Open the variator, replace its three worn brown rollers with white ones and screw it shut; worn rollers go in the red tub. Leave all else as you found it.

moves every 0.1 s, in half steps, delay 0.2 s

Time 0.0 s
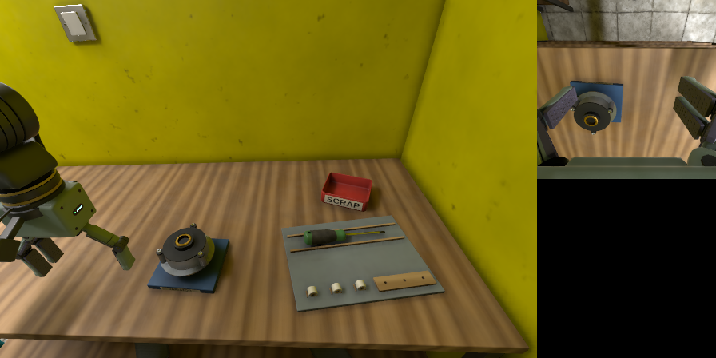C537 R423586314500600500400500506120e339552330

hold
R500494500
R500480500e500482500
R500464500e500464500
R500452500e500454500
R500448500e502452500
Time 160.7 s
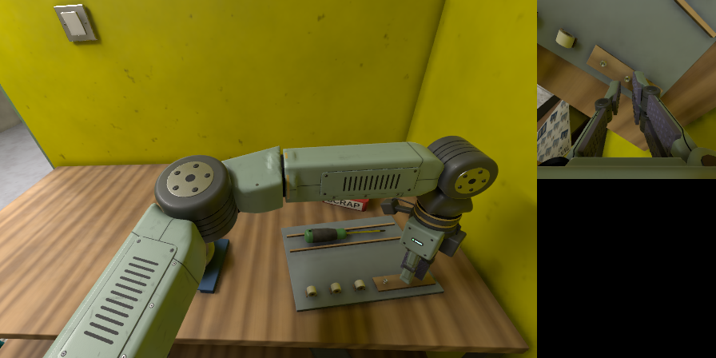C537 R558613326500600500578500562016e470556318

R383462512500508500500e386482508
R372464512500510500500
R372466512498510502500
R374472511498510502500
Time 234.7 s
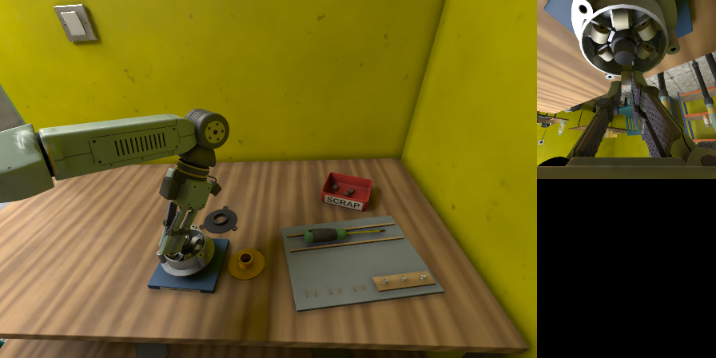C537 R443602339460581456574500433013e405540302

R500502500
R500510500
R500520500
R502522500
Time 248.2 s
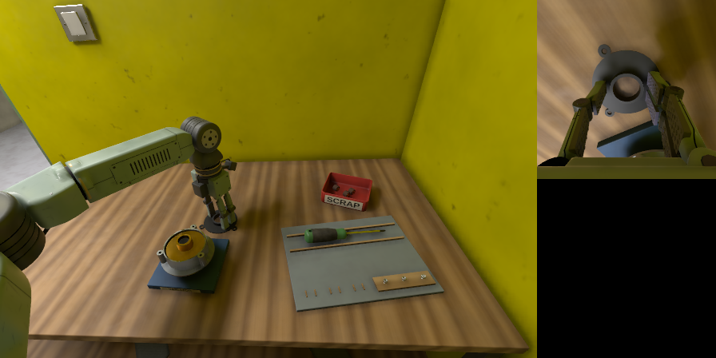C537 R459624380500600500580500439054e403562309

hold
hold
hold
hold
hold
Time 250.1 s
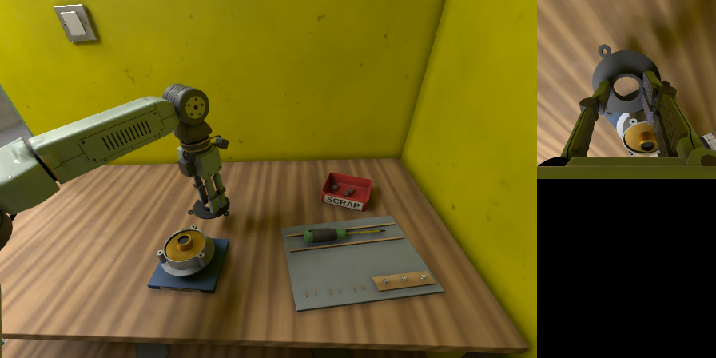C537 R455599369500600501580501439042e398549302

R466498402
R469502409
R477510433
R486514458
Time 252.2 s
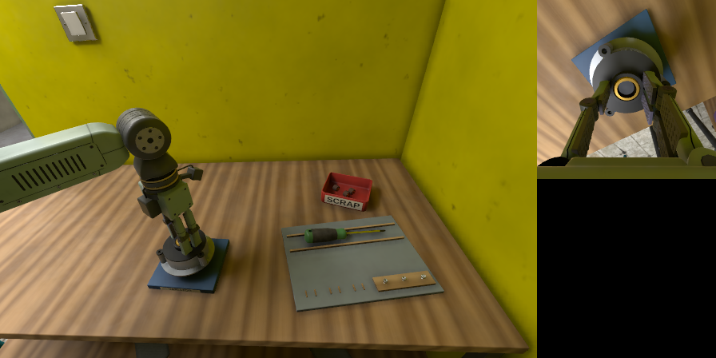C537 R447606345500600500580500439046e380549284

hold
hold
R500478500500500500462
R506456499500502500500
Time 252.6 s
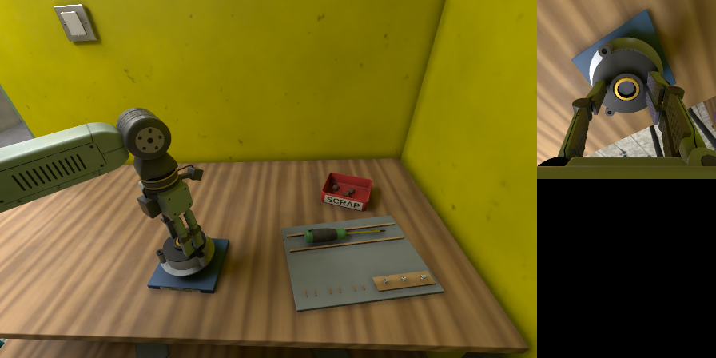C537 R447606345500600500580500439054e380549284

R536452495500518500500
R573464488500536500500
R605480484500550502500
R626490479500560500500
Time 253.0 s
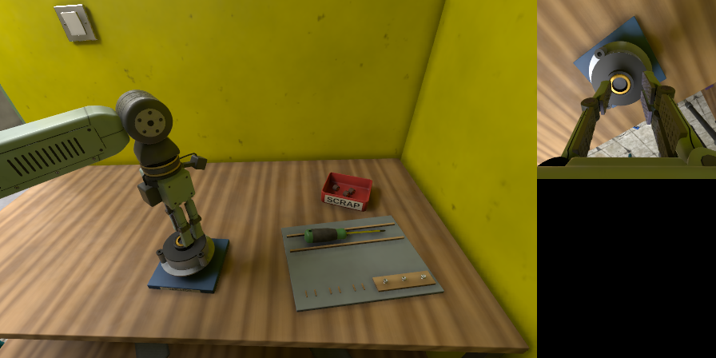C537 R458596343500600500567500426027e385545287

R634498477500564500500
R632504480500566500500
R636510477500568498500
R634516477500566498500
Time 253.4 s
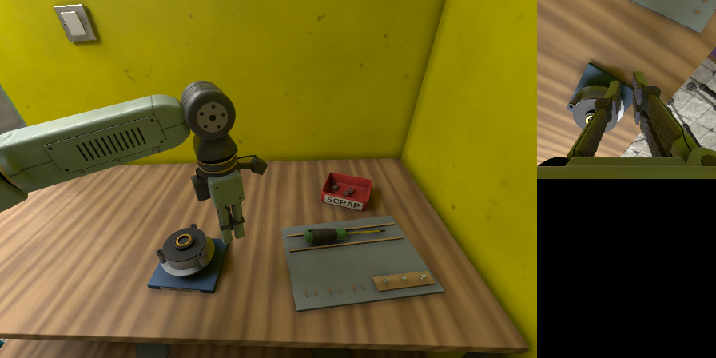C537 R483596339499600500531501405016e401545302

R632520478500564498500
R632524480500564498500
R632528480500564498500
R630534480500564500500
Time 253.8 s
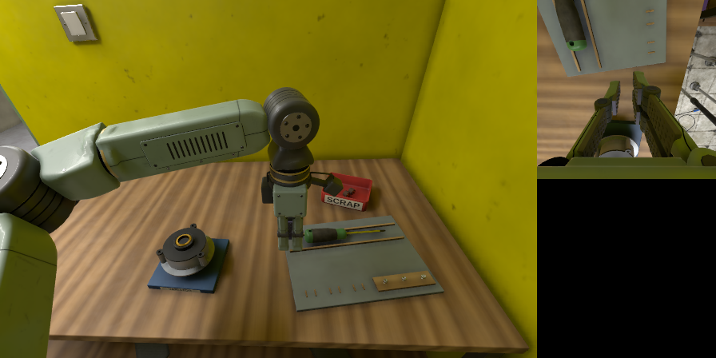C537 R516601333499600499476499403016e425549315

R628540478502564500500
R624542479502560498500
R609540483500552498500
R585536488500542498500
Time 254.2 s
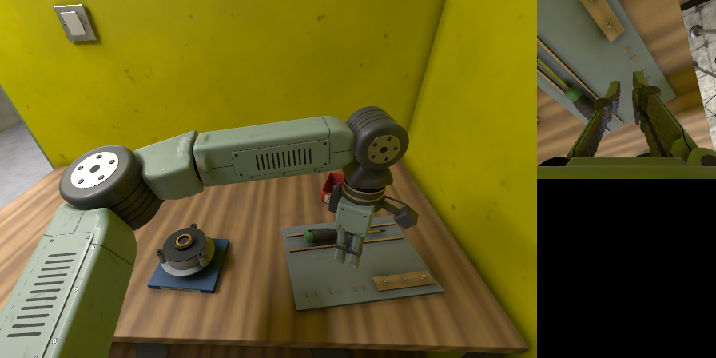C537 R540608329499600500439499421016e451555320

R548532495502524498500
R518530500
R502518502
R500506502500500498500
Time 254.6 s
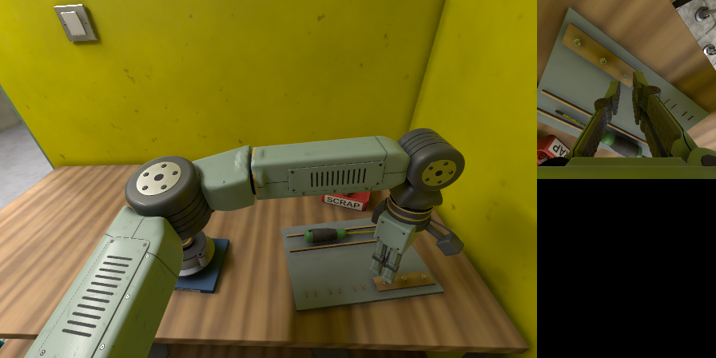C537 R552616327499600500425499434016e462559320

R498500502
hold
hold
hold
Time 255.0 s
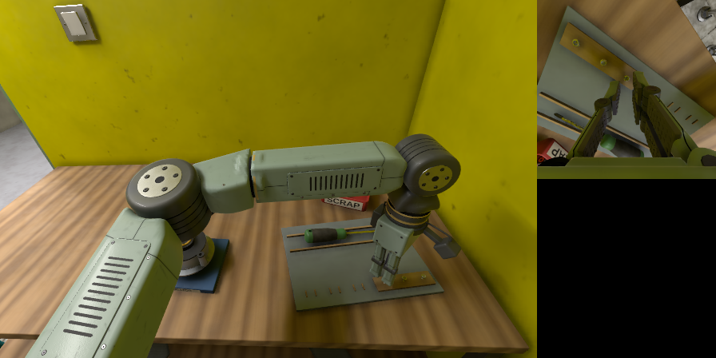C537 R552616327500600500424500435016e462560321

R500512500
R500522500
R500524500
R500520500
hold
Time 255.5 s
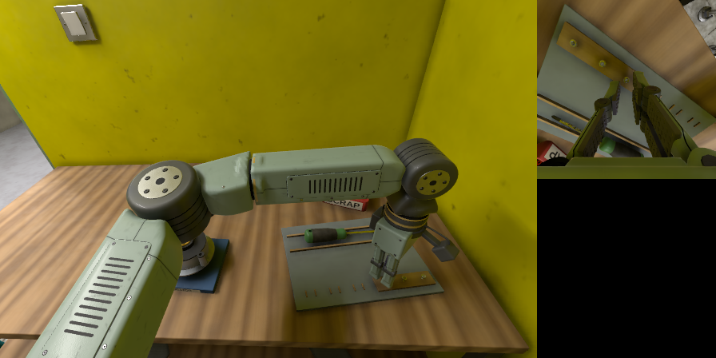C537 R552619327500600500424500435016e462562321

R500504500
hold
hold
R500498500500500500484
hold
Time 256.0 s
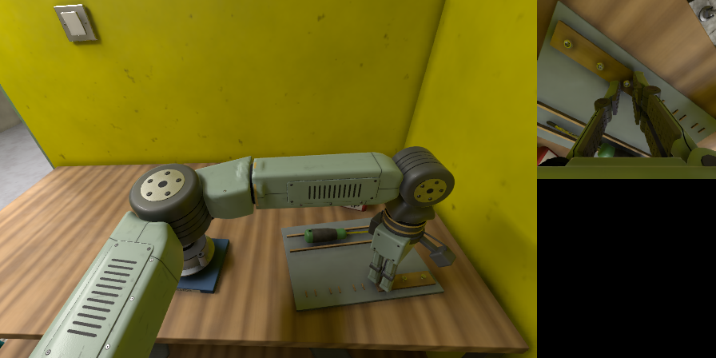C537 R552621327500600500424500434016e462562321

hold
hold
hold
hold
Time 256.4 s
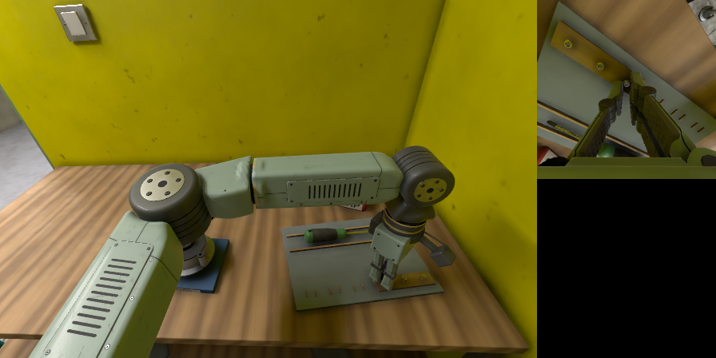C537 R552621327500600500424500435008e462562321

hold
hold
hold
hold
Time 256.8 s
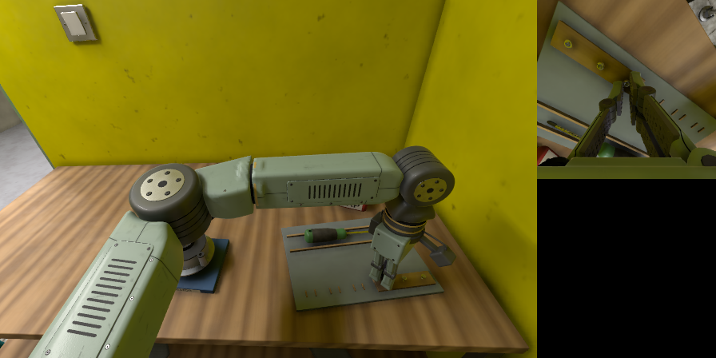C537 R552621327500600500424500435007e462562321

R500486500
R498470500
R482456500500498500500
R458452504500494500500
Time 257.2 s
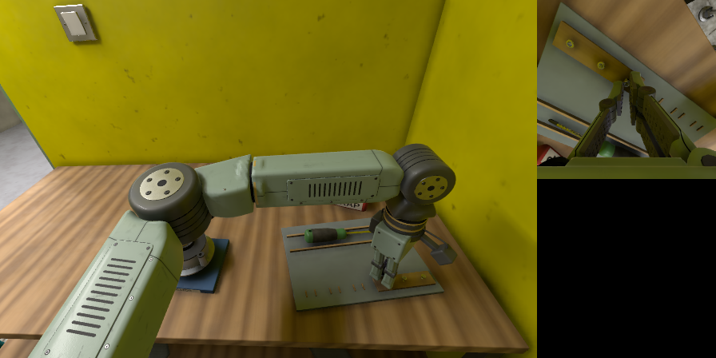C537 R552618327500600500424500435007e461561321

R424450508500488500500
R396452510500486500500
R381456512498484500500e390484491
R377460513498482502500e387488483
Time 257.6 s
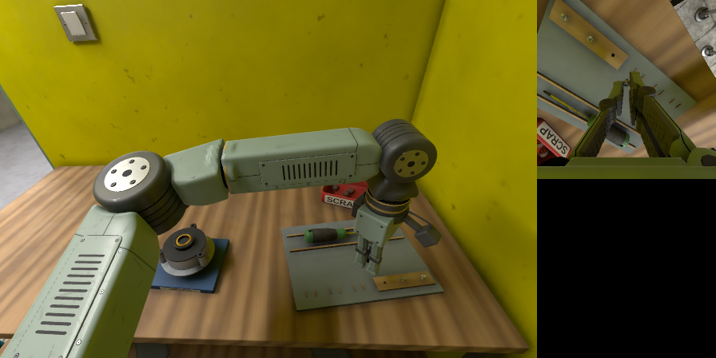C537 R537607329501600501429501429007e447555320

R375466513498482502500
R373470514498482502500
R373476514498482502500
R369480514498482502500
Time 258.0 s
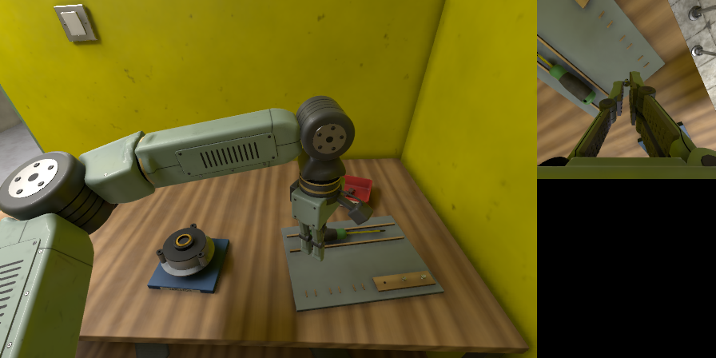C537 R506599332501600500441501419007e422553315

R367486514498482500500
R369492514500482500500
R371500514500480502500e408500432
R379506513498482502500e419482424
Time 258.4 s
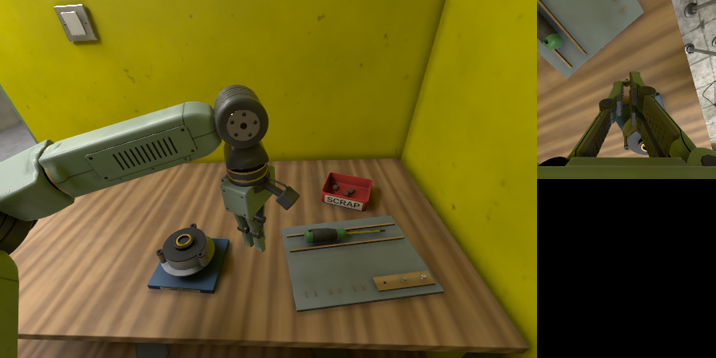C537 R481596335501600500451501413007e398553303

R390508511498484502500e434486430
R414510508500488502500
R454518504
R482524502500498500500
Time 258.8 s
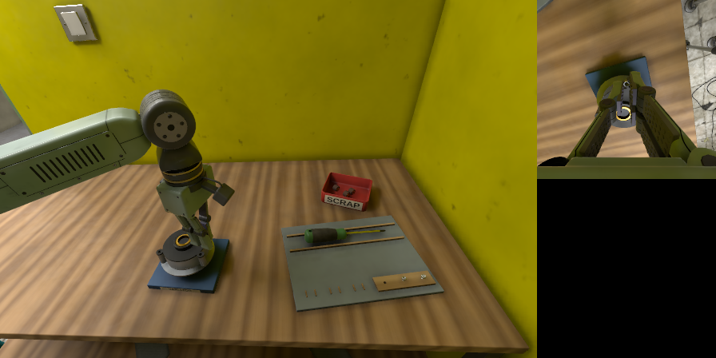C537 R457598337500600500462500407007e383552289

R498518502
hold
hold
hold
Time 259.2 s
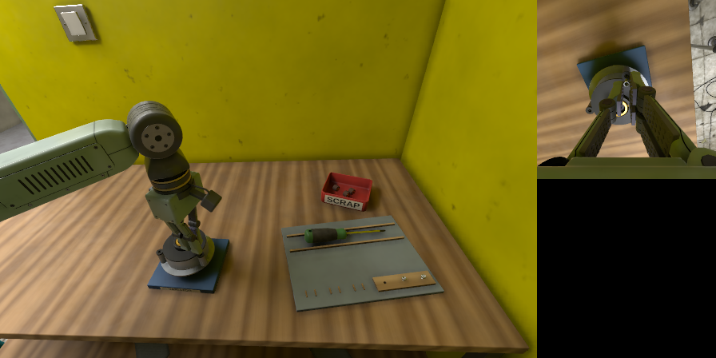C537 R456601338500600500462500407007e382554288

R500502500
R500506498
R502510498
R502512500
R500512500
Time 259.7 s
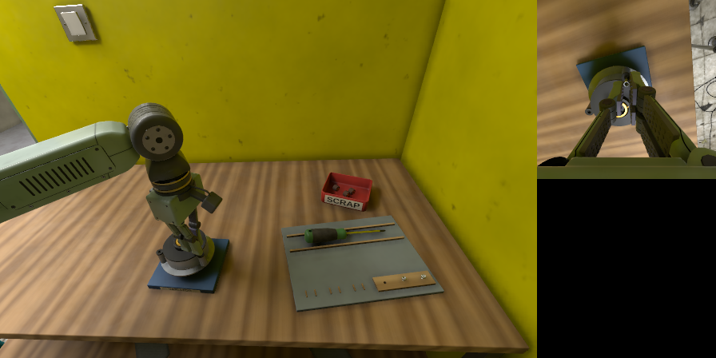C537 R456602337500600500462500407007e381555288

R500510500
R500510500
R500510500
R500508500
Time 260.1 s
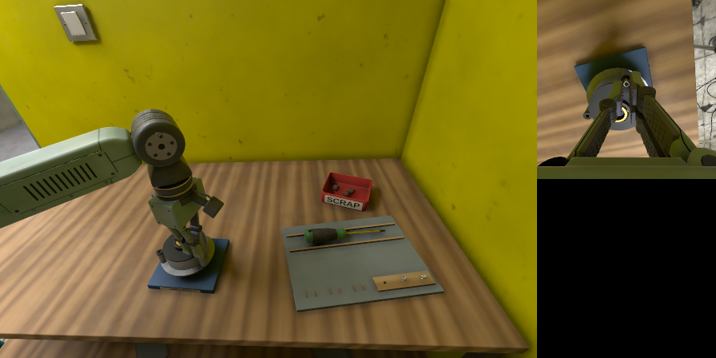C537 R456604337500600500462500407007e381556288

R500506500
R500502500498500500500
hold
hold
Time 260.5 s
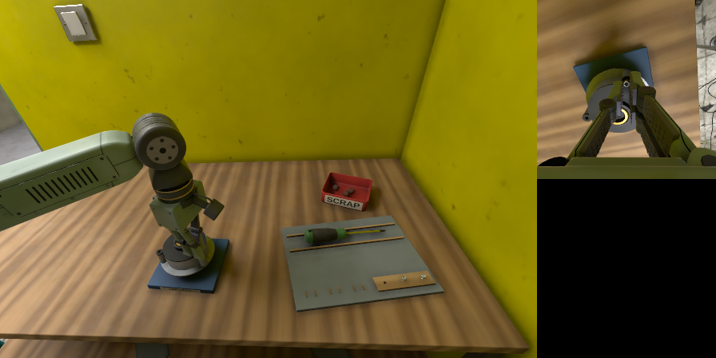C537 R456605337500600500462500407007e381556288

R500502500500500500510
R500502500500500500508
hold
hold
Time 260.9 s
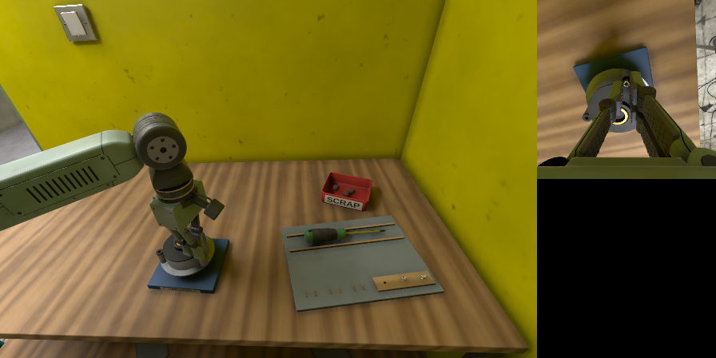C537 R456606337500600500462500407014e381556288

hold
hold
R502478500
R510458499500502500500
R544460496500506500500
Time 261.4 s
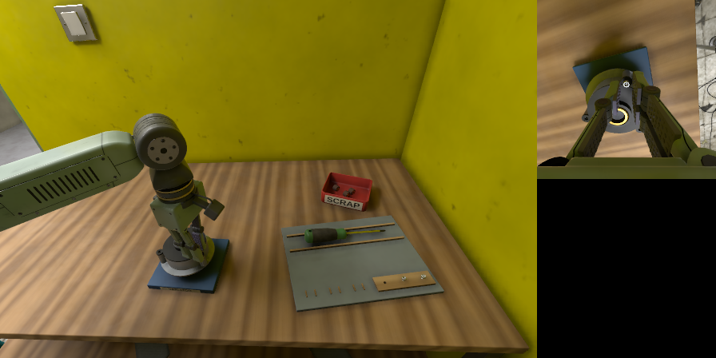C537 R456604337500600500463500407016e381556288

R582474493500510500500
R612488491500514500500
R628494488500518500500
R632500488500518500500
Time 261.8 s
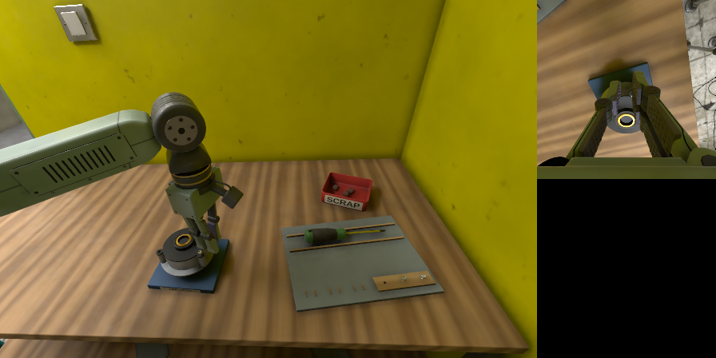C537 R472598336500600500456500410016e392551297

R636504489500518500500
R634508490500518500500
R630512490500518498500
R630518490502518498500
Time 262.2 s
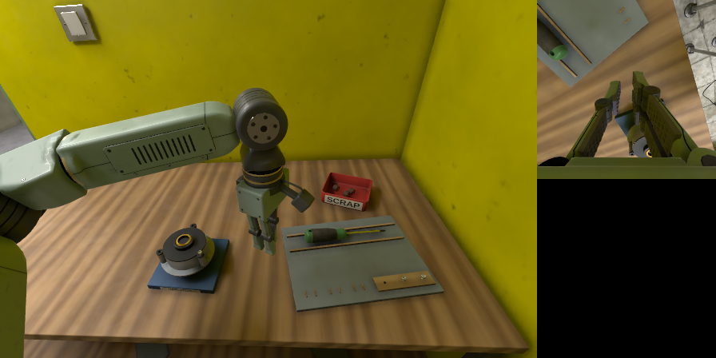C537 R505599333499600499443499418016e415548311

R632522490502518498500
R630526490502516498500
R630532490500516498500
R628536490500518498500
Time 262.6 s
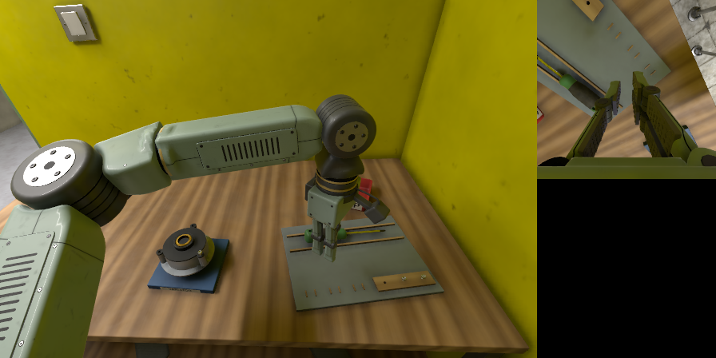C537 R533603331499600499432499426016e441550318

R620538492502516498500
R604536492502514498500
R582532495502512498500
R546532498
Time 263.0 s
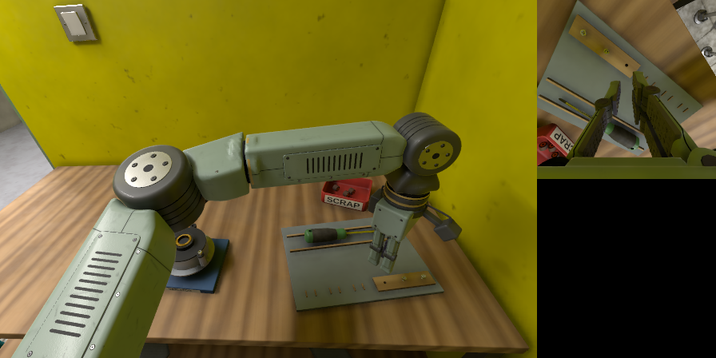C537 R555610328499600499425499434016e466555319

R516530502
R501518504
hold
hold
